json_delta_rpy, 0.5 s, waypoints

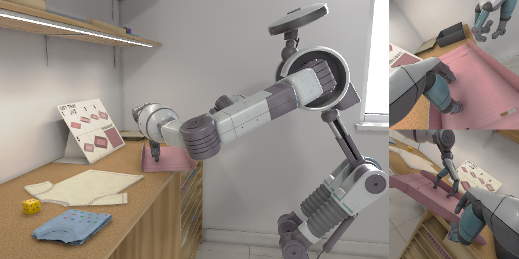R 587 -173 63, 26 10 -96, 90 33 28, 13, tips 24 34 133, 26 82 135, 9 55 93. L 740 -24 25, -13 -6 -99, -28 96 -2, 69, tips 21 -13 153, 30 -103 155, 6 -103 155. Base. Camera 309 1510 428, 16 -97 -17, -99 -16 0

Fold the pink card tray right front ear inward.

{"right": {"position": {"x": 3.2, "y": -97.5, "z": 3.5}, "rotation": {"roll": 0.5, "pitch": -0.3, "yaw": 4.3}, "grip": 0.12, "thumb": {"thumb_x": 0.4, "thumb_y": -0.3, "thumb_z": 0.6}, "index": {"index_x": 0.0, "index_y": -0.1, "index_z": 0.3}, "middle": {"middle_x": 0.0, "middle_y": 0.3, "middle_z": -0.2}}, "left": {"position": {"x": -1.4, "y": 1.1, "z": -7.0}, "rotation": {"roll": 1.1, "pitch": 1.0, "yaw": -0.1}, "grip": 0.59, "thumb": {"thumb_x": -0.3, "thumb_y": -0.1, "thumb_z": 0.0}, "index": {"index_x": 0.0, "index_y": 0.2, "index_z": 0.0}, "middle": {"middle_x": 0.7, "middle_y": 0.0, "middle_z": 1.3}}}
